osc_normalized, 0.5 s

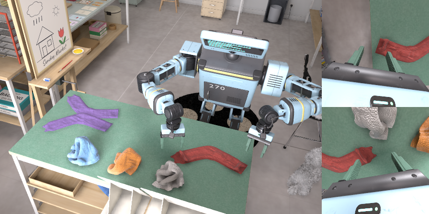R 596 -181 923, 7 4 -100, 43 -90 0, 88. L 516 217 947, 26 -6 -96, -24 -97 0, 64. Base. Camera 1629 71 2019, -75 -23 -63, -32 95 4

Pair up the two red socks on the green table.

[0.000, 0.000, 0.000, 0.000, 0.000, 0.000, -0.60, 0.000, 0.000, 0.000, 0.000, 0.000, 0.000, -0.17, -0.012, 0.000, 0.000]
